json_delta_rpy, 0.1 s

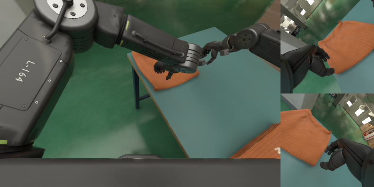R 579 -322 127, 0 0 -100, 91 41 0, 32, tips 13 17 104, 18 62 106, 3 62 105, -11 62 102, -23 64 92. L 484 -115 127, 0 0 -100, -94 -34 0, 31, tips 13 -18 104, 17 -62 105, 3 -61 106, -10 -62 103, -23 -64 92. Base. Head 0 58. Camera 121 -4 546, 53 0 -85, 0 -100 0

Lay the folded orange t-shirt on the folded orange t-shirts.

{"right": {"position": {"x": 0.3, "y": -0.2, "z": -0.3}}, "left": {"position": {"x": 0.3, "y": -0.2, "z": -0.2}}, "base": {"forward": -2.0, "left": -3.6, "turn_left": 0.4}}
